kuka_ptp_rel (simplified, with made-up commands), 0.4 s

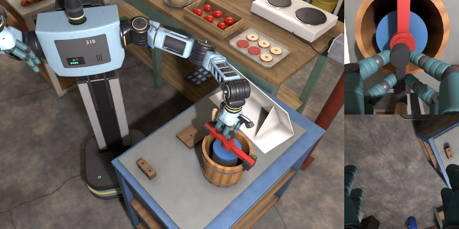R joints -23 146 65 83 -38 113 138, 372 -174 593, 0 0 -100, 0 100 0, 112, tips 19 -66 131, 19 66 131, -19 66 131, -19 -66 131. L joints 71 60 -50 66 -109 107 -61, 519 491 280, 0 0 -100, 49 -87 0, 17, tips 19 15 129, 19 -18 130, -19 -12 131, -19 10 130. Torso joints 767. Base. Camera 1142 152 1199, -62 13 -77, 20 98 0

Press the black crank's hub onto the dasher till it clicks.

L: PTP_REL {A1 -0.04, A2 0.01, A3 0.04, A4 0.38, A5 0.09, A6 0.12, A7 0.35}
L: GRIP(2.1)
L: SET_thumb({thumb_x -0.9, thumb_y 0.0, thumb_z 1.1})
L: SET_index({index_x 0.0, index_y 0.1, index_z -1.1})
L: SET_middle({middle_x 0.0, middle_y -0.2, middle_z -1.2})
L: SET_ring({ring_x 0.0, ring_y 0.7, ring_z 1.3})
